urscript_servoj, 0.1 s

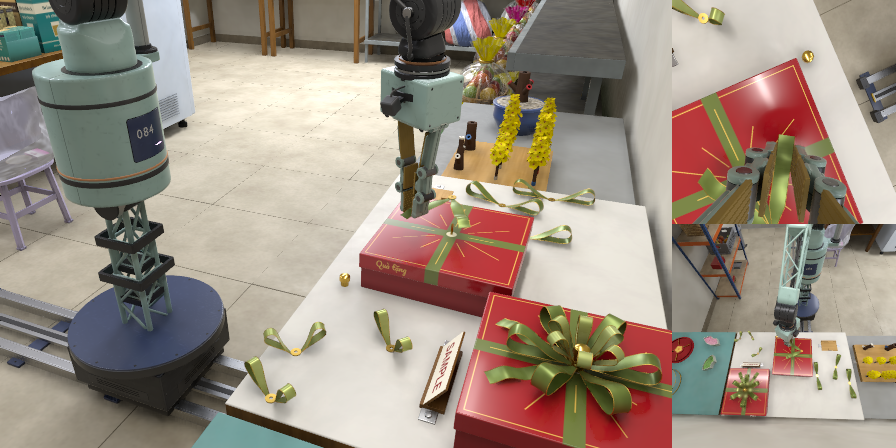R joints 14 55 82 3 44 -73, 915 -200 144, 0 4 -100, -84 55 2, 19. Torso joints 227. Base. Camera 1130 -1101 600, -34 81 -48, 93 38 -1
servoj([0.2370, 0.9527, 1.4373, 0.0573, 0.7600, -1.2678])
rq_move(227)
set_torso([0.227])
set_base([0.000, 0.000, 0.0000])

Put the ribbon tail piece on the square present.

servoj([0.2680, 0.9853, 1.3643, 0.0142, 0.7854, -1.2745])
rq_move(229)
set_base([0.000, 0.000, 0.0002])
